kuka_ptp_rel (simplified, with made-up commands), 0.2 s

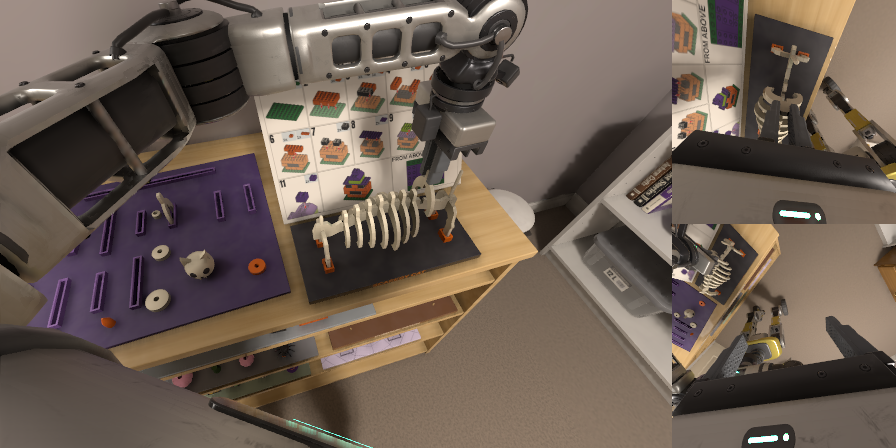R joints 168 40 -127 86 -37 115 -141, 316 -250 553, 0 0 -100, 0 -100 0, 110. L joints 85 5 -83 71 -97 95 9, 485 -23 182, 0 0 -100, -83 -55 0, 13. Torso joints 480. Base. Head 17 53. Camera 111 21 505, 58 17 -80, 29 -96 0

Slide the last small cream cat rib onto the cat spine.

R: PTP_REL {A1 -0.03, A2 -0.07, A3 0.02, A4 -0.03, A5 0.02, A6 -0.01, A7 0.02}
L: PTP_REL {A1 -0.83, A2 0.22, A3 -0.58, A4 0.19, A5 -0.53, A6 -0.90, A7 -0.01}
L: GRIP(0.0)
